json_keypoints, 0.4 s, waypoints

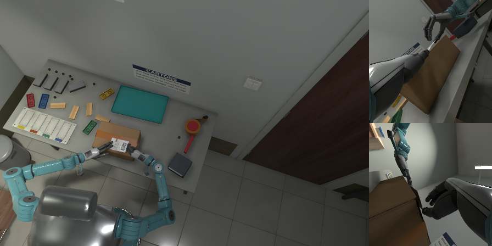R 540 -101 132, 63 63 -46, -10 64 76, 16, tips 15 31 124, 22 62 125, 4 62 125. L 491 77 43, 36 -35 -86, -60 62 -50, 29, tips 56 -104 74, 26 -143 97, 4 -153 103. Base. Camera 41 -394 1758, 41 0 -91, 17 -98 8
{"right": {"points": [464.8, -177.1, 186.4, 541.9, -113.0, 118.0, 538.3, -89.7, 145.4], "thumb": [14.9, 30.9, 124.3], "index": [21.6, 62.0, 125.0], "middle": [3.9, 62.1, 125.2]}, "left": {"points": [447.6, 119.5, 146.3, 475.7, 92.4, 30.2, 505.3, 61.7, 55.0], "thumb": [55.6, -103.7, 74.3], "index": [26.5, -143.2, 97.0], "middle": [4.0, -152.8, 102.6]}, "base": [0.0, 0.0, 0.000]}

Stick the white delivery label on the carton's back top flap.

{"right": {"points": [464.6, -198.0, 218.7, 543.8, -147.7, 134.1, 536.1, -96.9, 193.7], "thumb": [14.8, 9.3, 124.4], "index": [21.6, 84.1, 125.0], "middle": [3.9, 84.2, 125.2]}, "left": {"points": [445.8, 79.0, 162.4, 473.1, 52.1, 47.3, 496.3, 29.7, 63.7], "thumb": [55.7, -103.6, 74.3], "index": [21.5, -127.7, 110.7], "middle": [0.2, -140.8, 113.7]}}
